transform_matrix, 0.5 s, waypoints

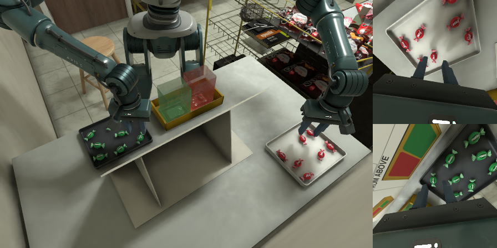R 481 -110 62, 1 0 -100, -17 -99 0, 36. L 544 434 62, 0 -1 -100, -25 -97 1, 36. Base. Camera 903 -4 652, -59 7 -81, 11 99 1
right matrix: 0.986 -0.166 0.008 0.481 -0.166 -0.986 -0.005 -0.110 0.008 0.003 -1.000 0.062; gripper: 0.036
left matrix: 0.968 -0.249 -0.003 0.544 -0.249 -0.968 -0.007 0.434 -0.001 0.008 -1.000 0.062; gripper: 0.036
base: 0.000 0.000 0.000

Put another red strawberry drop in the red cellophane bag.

right matrix: 0.986 -0.166 0.008 0.481 -0.166 -0.986 -0.005 -0.110 0.009 0.003 -1.000 0.063
left matrix: 0.961 -0.277 0.003 0.542 -0.277 -0.961 -0.004 0.436 0.004 0.003 -1.000 0.020; gripper: 0.032
